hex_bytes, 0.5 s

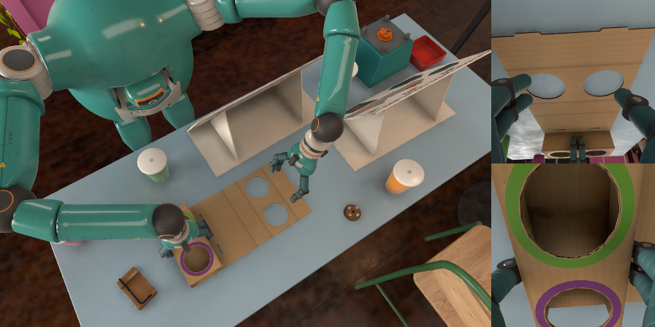R -163 912 192, 2 100 1, 86 -2 51, 90, tips 0 -53 145, 12 53 146, -12 54 146. L 103 879 356, -34 92 -21, 44 -4 -90, 87, tips 0 53 146, 12 -51 147, -12 -52 147. Base. Camera 1706, -1 90 43, 100 1 0

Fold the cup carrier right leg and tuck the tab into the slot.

7ED5BA7F780080080068B8008008008008008008008008008DF7ED8517FF73F8364C48008198058008008008007E9800800800800
